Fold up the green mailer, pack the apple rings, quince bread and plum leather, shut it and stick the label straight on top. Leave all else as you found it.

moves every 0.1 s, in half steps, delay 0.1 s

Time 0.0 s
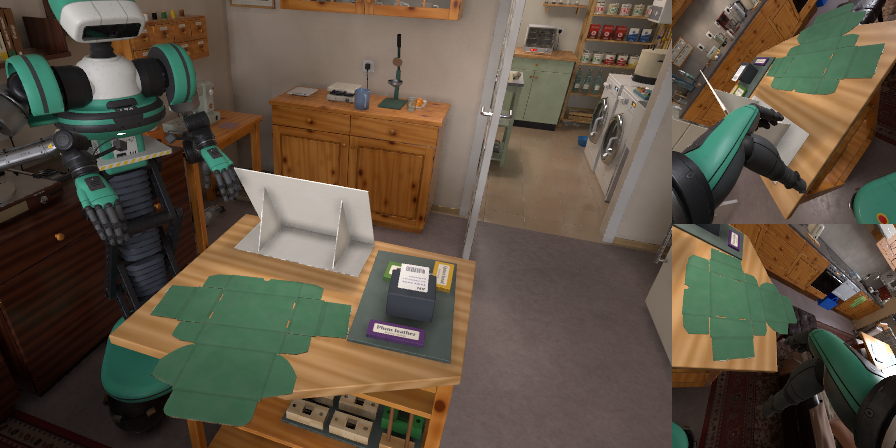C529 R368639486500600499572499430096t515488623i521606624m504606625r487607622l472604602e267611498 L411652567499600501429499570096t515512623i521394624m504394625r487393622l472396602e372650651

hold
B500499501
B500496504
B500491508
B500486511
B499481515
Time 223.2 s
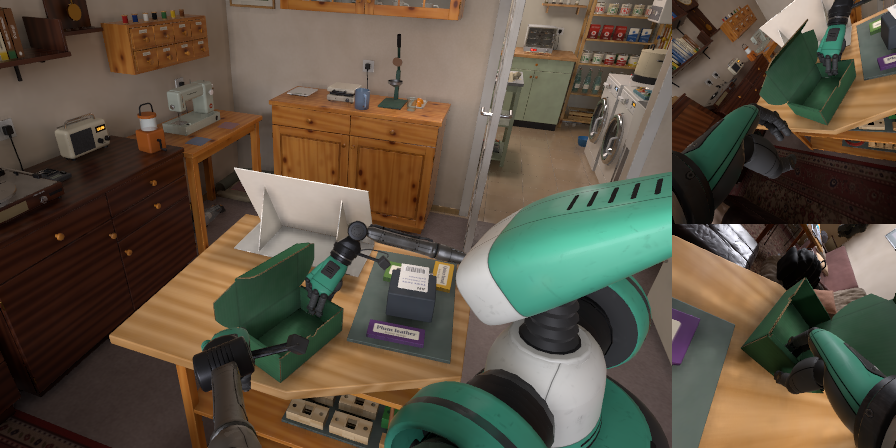C529 R497686472482597513442500418012t515536624i523564624m506563625r490543556l478542552e597650471 L464653388503598519531517407030t514476624i524431625m506431625r490460566l479461560e496580284

Rt500493500i500504501r500498506l500499504
Ri500499501r499499510l500500503
Ri500497501r499500509
Rl501500502
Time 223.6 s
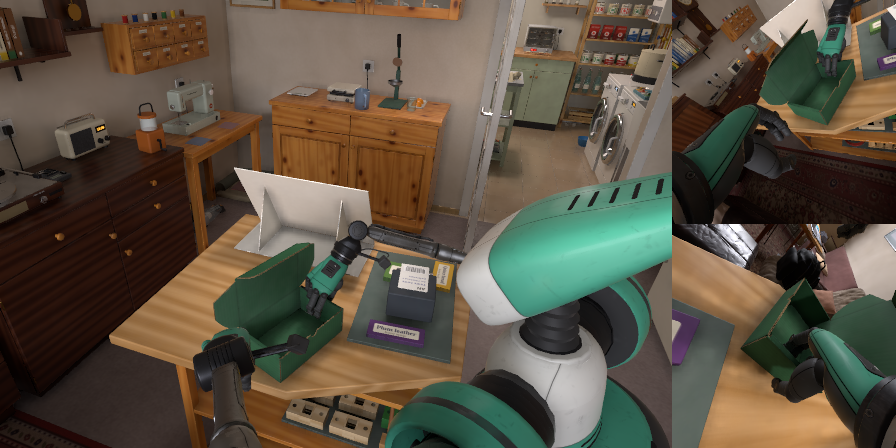C529 R497685472481597513442500418030t515525624i523571625m506568625r490540562l478540557e597650471 L464653388503598519531517407030t514476624i524431625m506431625r490460566l479461560e496580284

Rr500501507
hold
Rt500498500i500502499m500503500l500499501
R500512500t500492500i500508499m500509500r500501504
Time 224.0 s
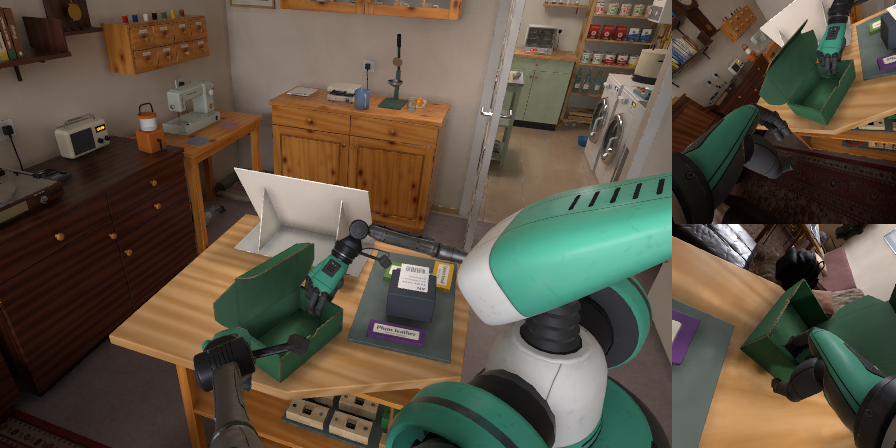C529 R497685472481597513442500418028t515525624i523569626m506568625r490540568l479540559e597650471 L464653388503598519531517406030t514476624i524431625m506431625r490460566l479461560e496580284

R501508499498498496500t500487500i500513500m500514500
R501484501t500484500i500516500m500516500r500501503
R503454503498500496500t500483500i500517500m500517500
R507428507499508499500t500482500i500515500m500517500
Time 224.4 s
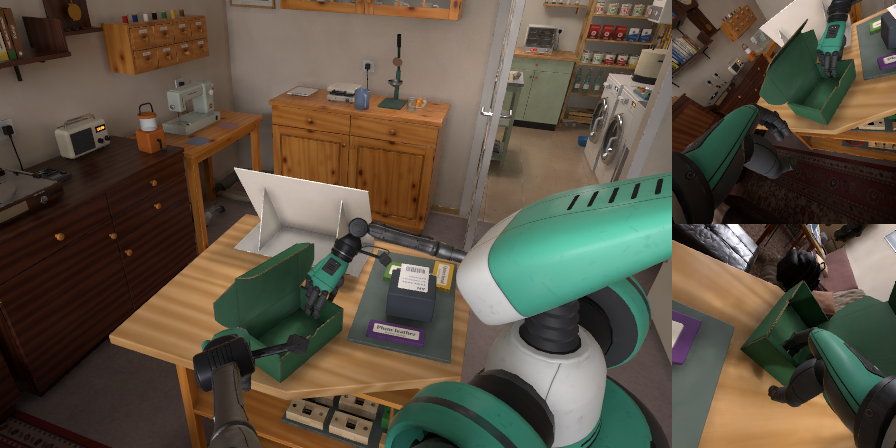C529 R497683473482598512443500418059t515510624i523584625m506584625r490540571l478539559e597649471 L464653388503598519531517407030t514476624i524431625m506431625r490460566l479461560e496580284

R514420511497518497500t501484500i500517500m500517501r500500498
R528436520491536497500t500487498m500512500
R539454528489552498500t500493499i500506499r500500498
R548472534486564498500r500500498
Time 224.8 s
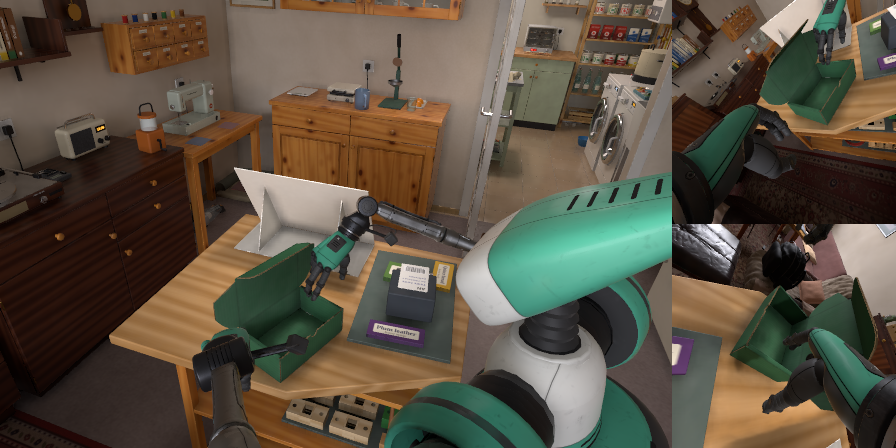C529 R501668476486598512429498430096t515490624i523603625m507604626r490540569l478539559e600644473 L464653388503598519531517407030t514476624i524431625m506431625r490460566l479461560e496580283

R549478535486568498500m500501500r500500498e577482512
R549482535486568498500r500500498
R548482534487568499500
R546486535487568499500
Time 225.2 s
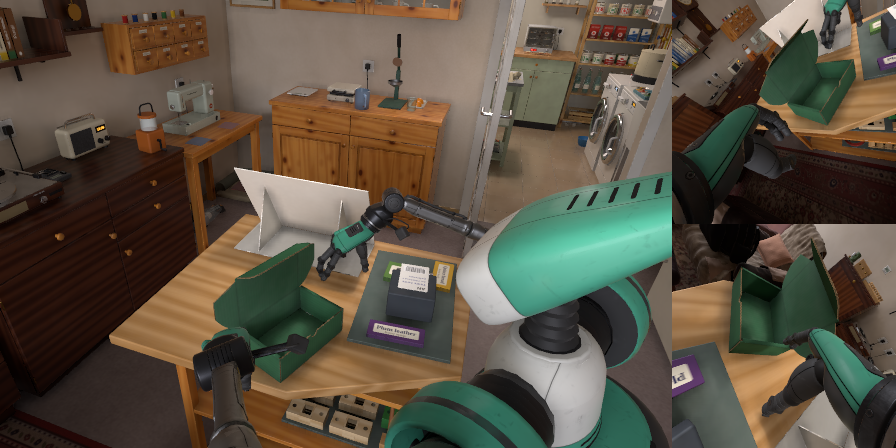C529 R512663483492599507405494471096t515488623i524605625m507605625r490541567l478539559e615642476 L464653388503598519531517407030t514476624i524431625m506431625r490460566l479461560e496580283

R547490538489568498500
R547492541489568498500
R545492542490570499500
R544494544493570499500
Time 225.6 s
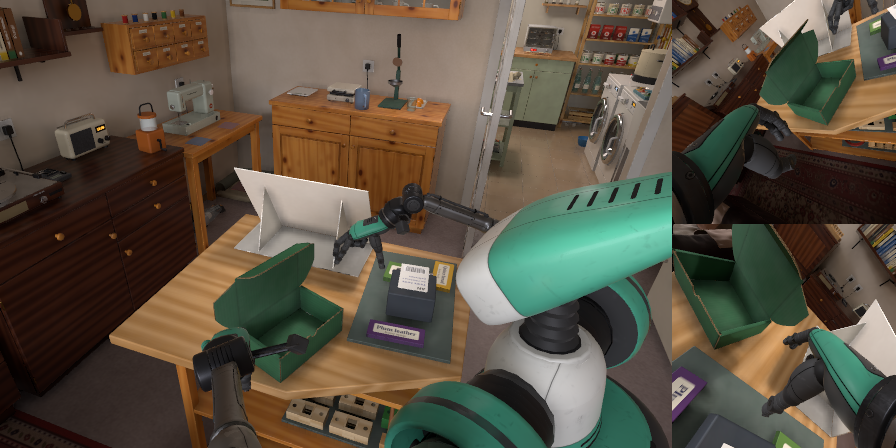C529 R521660490495600502402494519096t515488623i524605625m507605625r490540567l478539559e627639475 L464653388503598519531517407030t514476624i524431625m506431625r490460566l479461560e496580283

R542498542494570497500
R541500544494570497500
R540502545496570499500
R540504548496570499500
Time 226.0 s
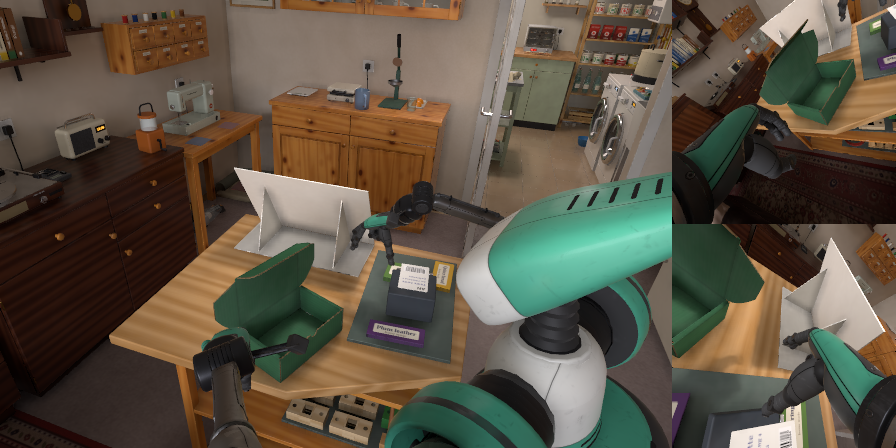C529 R530659499496600500423497564096t515488623i523605625m507605625r490540567l478539559e632637474 L464653388503598519531517407030t514476624i524431625m506431625r490460566l479461560e496580283

R538506547497570497500e492492503
R535508544497570497500e483492506
R534510543497570497500
R532516541499570499500
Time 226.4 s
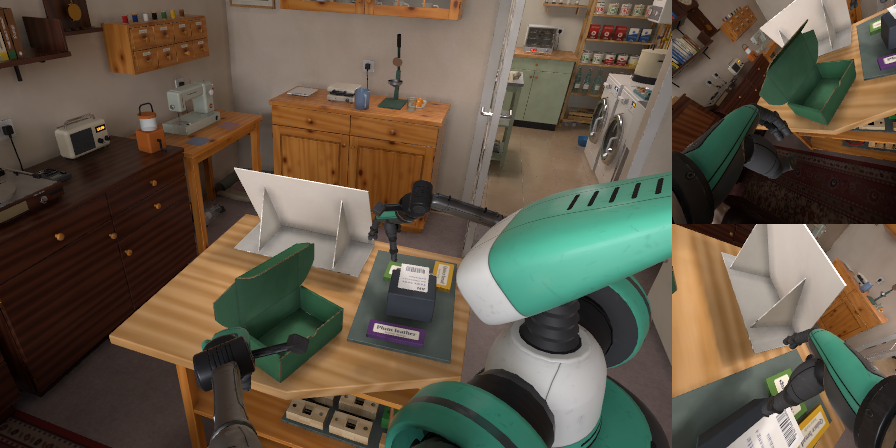C529 R539661510496600499469500595096t515488623i523605625m507605625r490540567l478539559e631636475 L464653388503598519531517406030t514476624i524431625m506431625r490460566l479461560e496580284

R532520541500570497500
R530522539500566497500
R527522536499562499500
R519518526500548500500
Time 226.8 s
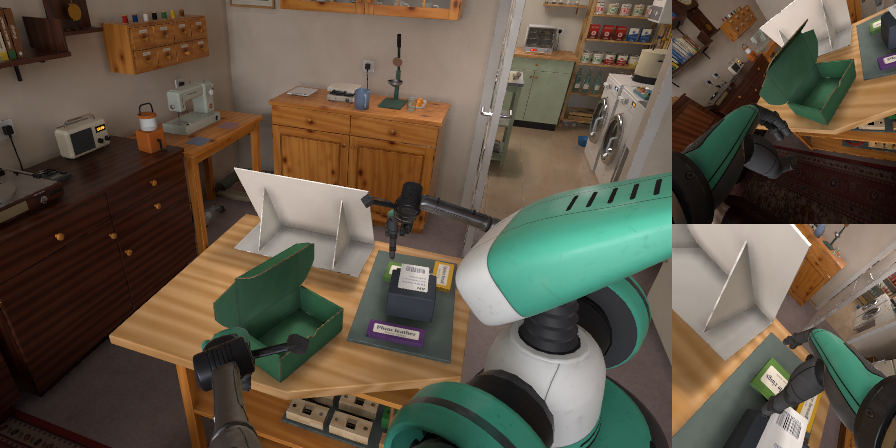C529 R545663518496600500511500599096t515488623i523605625m507605625r490540567l478539559e626637476 L464653388503598519531517407030t514476624i524431625m506431625r490460566l479461560e497580283

R512514517501532499500
R506508508500516497500
R503504503
hold
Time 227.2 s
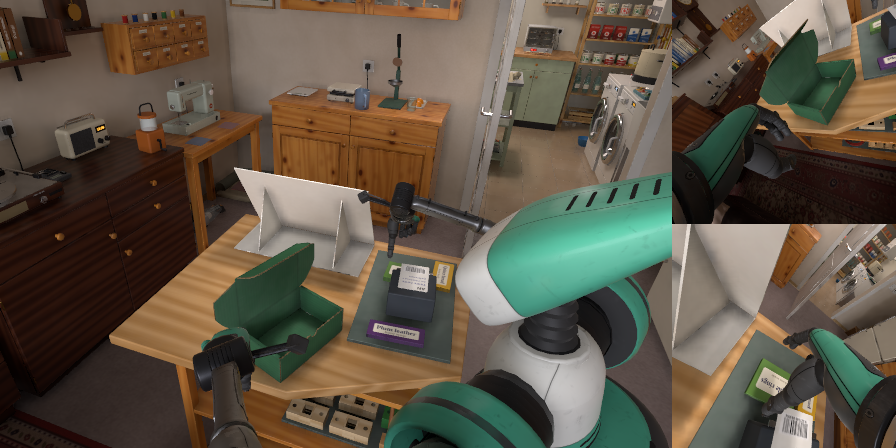C529 R547666521497600501531500595096t515488623i523605625m507605625r490540567l478539559e622639476 L464653388503598519531517406030t514476624i524431625m506431625r490460566l479461560e497580283

hold
R500510500
R501520501
R506536503
R506548503500500497500
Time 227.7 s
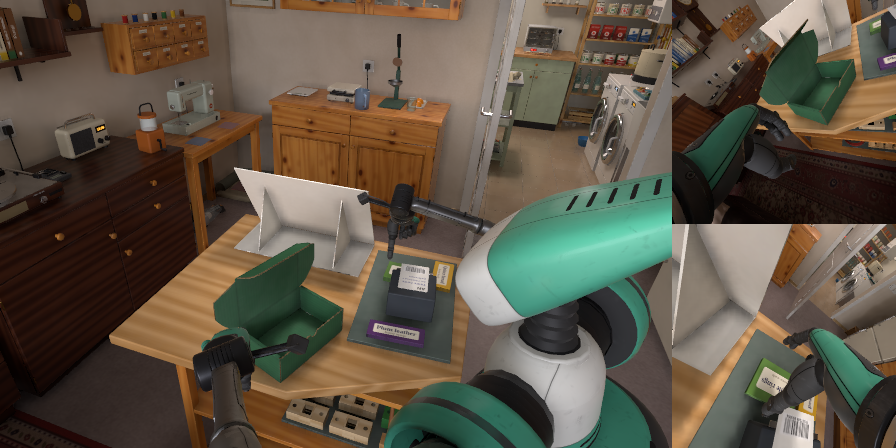C529 R547667521497600501531500595096t515488623i523605625m507605625r490540567l478539559e622639476 L464653388503598519531517407030t514476624i524431625m506431625r490460566l479461560e497580283

R506558503
R503562503e506508497
R501562501
R503558500
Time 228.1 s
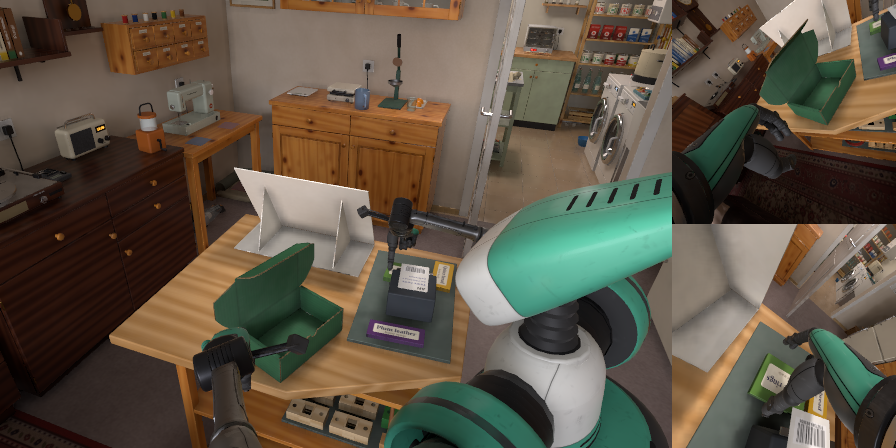C529 R548678522498600501531500595096t515488623i523605625m507605625r490540567l478539559e623642475 L464653388503598519531517407030t514476624i524431625m506431625r490460566l479461560e497580283

R501550499
R500538500
R500526500
R500516500
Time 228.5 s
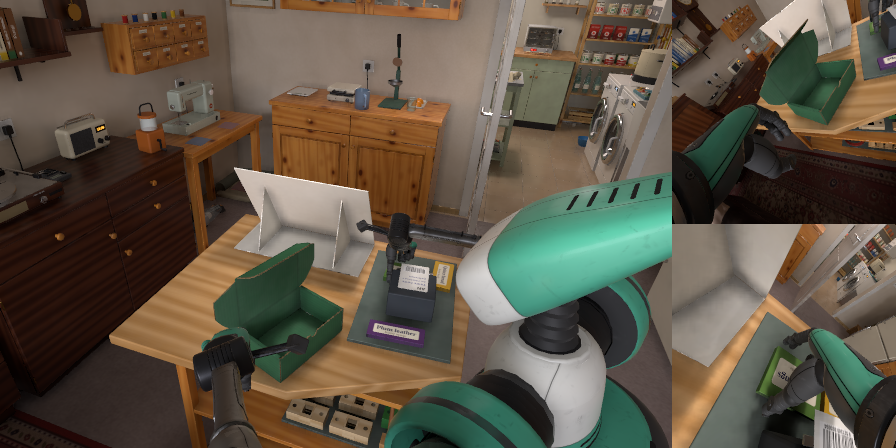C529 R548688522498600501531500595096t515488623i523605625m507605625r490540567l478539559e624645474 L464653388503598519531517407030t514476624i524431625m506431625r490460566l479461560e496580283

R501508499
hold
hold
hold
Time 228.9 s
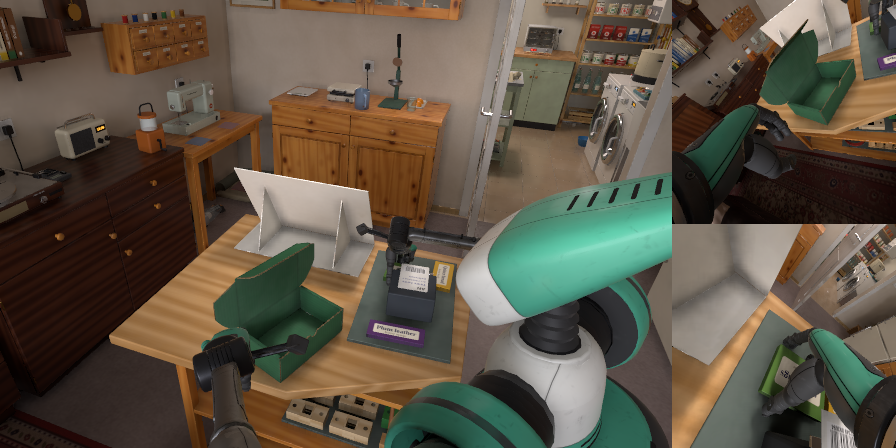C529 R548689522498600501531499595096t515488623i523605625m507606625r490540567l478539559e624645474 L464653388503598519531517407030t514476624i524431625m506431625r490460566l479461560e496580283

Rt500510501i500494501m499494500
Rt500515501i500489501m499488500
Rt500514500i500488500m500487500
R500504500t500505500i500491500m500487501 L500502500
Rt500509501i500498501m500498501r500500499
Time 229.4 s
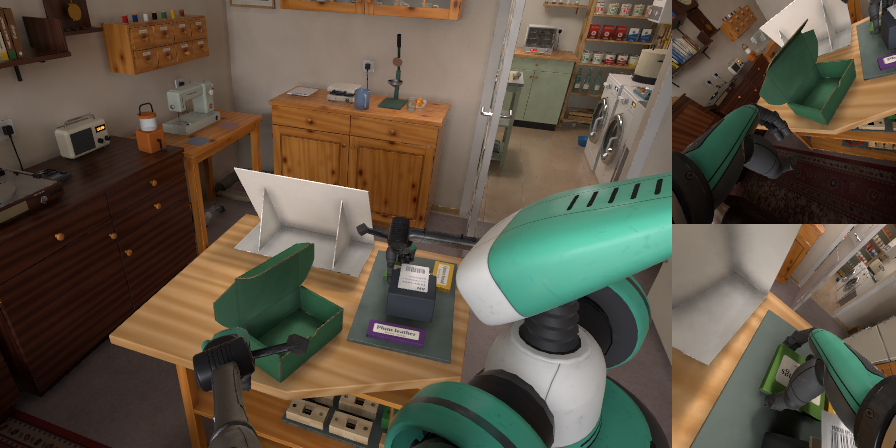C529 R548689522498600501531499595081t515500624i524596625m506597625r490540567l478539559e624645474 L464653388503598519531517406030t514476624i524431625m506431625r490460566l479461560e496580284

Rt501519501i499492502m500495501r500500497l501501498
Rt502529500i499488502m500491500
Rt501526499i499486501r500500497l501501497
Rt501527498i499483501m500487500r500500497
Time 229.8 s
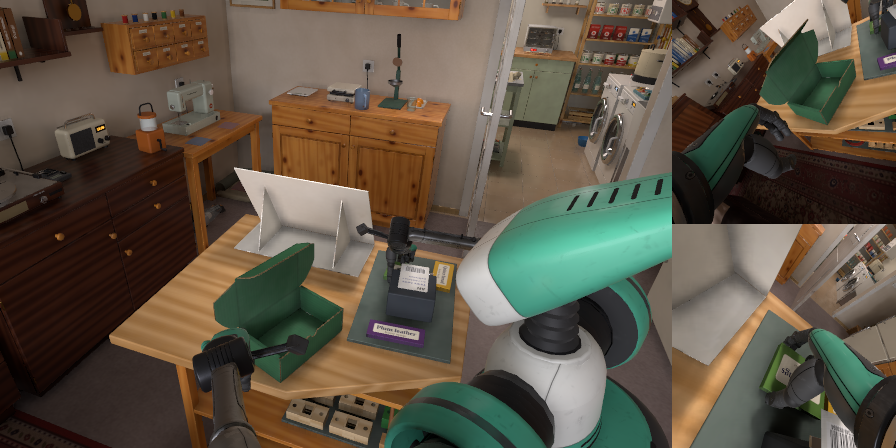C529 R548689522498600502531499595079t515503625i524597626m506597625r490541564l479540557e624645474 L464653388503598519531517407030t514476624i524431625m506431625r490460566l479461560e496580283

Rt501526498r500500497l500500498
Rr500500497l500500498
hold
Rr500501497l500501498
R500504500
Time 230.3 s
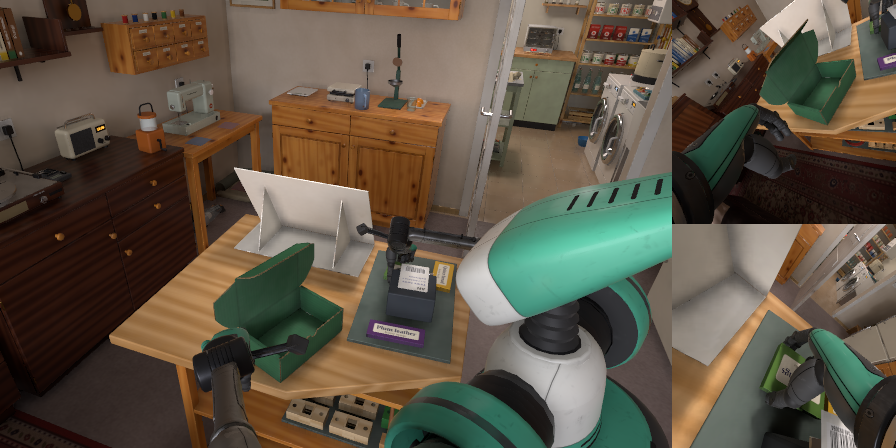C529 R548689522498600502531499595078t515503625i524596626m506596625r490540560l479540554e624645474 L464653388503598519531517407030t514476624i524431625m506431625r490460566l479461560e496580283

R500500503
R499490507r500501498l500501498
R498476514
R498462520
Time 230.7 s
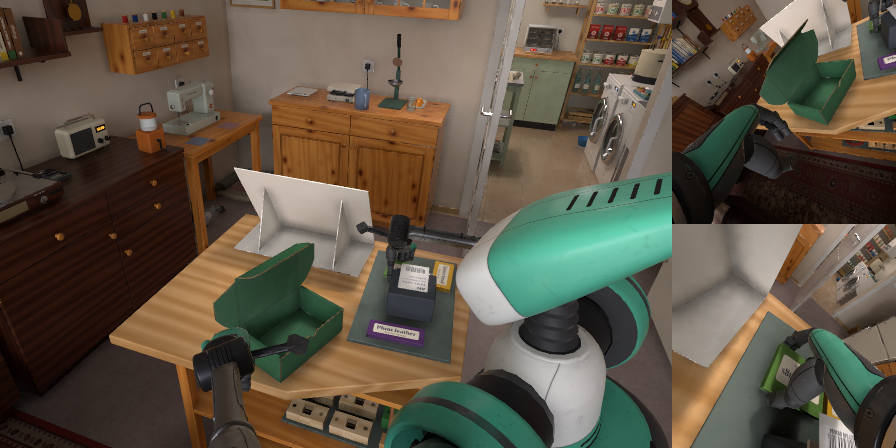C529 R548688523498600501531500595078t515503625i524596626m506596625r490542557l478542552e624645474 L464653388503598519531517407030t514476624i524431625m506431625r490460566l479461560e496580283

R499452524r499501499
R499442521
R498430514
R499424507
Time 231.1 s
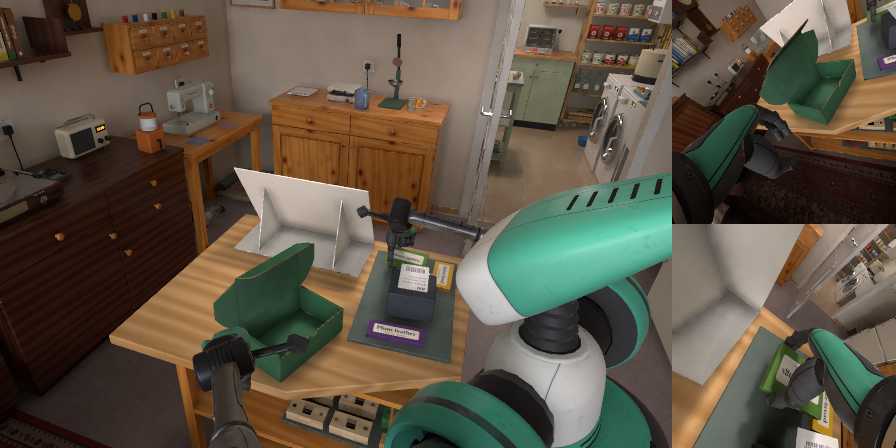C529 R548677527498600501531500595078t515503625i524596626m506596625r490543556l478542551e622642475 L464653388503598519531517407030t514476624i524431625m506431625r490460566l479461560e496580283

R499424501e488468507
R500438500
R500458500
R500480500
